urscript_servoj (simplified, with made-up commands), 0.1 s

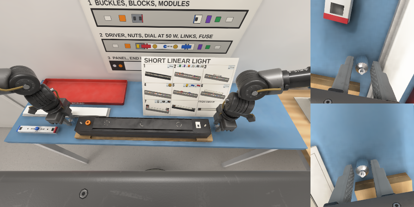R joints 88 45 -122 122 -61 -18 74, 386 -305 876, 0 0 -100, -100 3 0, 29. L joints 89 60 -122 108 -59 -10 45, 418 429 876, -1 0 -100, 100 -2 -1, 29. Torso joints 818. Base. Head 0 57. Camera 120 0 1500, 54 0 -84, 0 -100 0
right: servoj([1.5307, 0.7793, -2.1363, 2.1256, -1.0680, -0.3227, 1.2985])
right: rq_move(188)
left: servoj([1.5611, 1.0429, -2.1282, 1.8884, -1.0325, -0.1678, 0.7783])
left: rq_move(188)
set_torso([0.818])
set_base([0.000, 0.000, 0.0000])
set_head([-0.0003, 1.0007])

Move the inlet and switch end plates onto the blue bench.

right: servoj([1.5573, 0.7855, -2.1300, 2.1516, -1.0888, -0.3071, 1.3201])
left: servoj([1.5897, 1.0548, -2.1202, 1.9128, -1.0634, -0.1577, 0.7925])
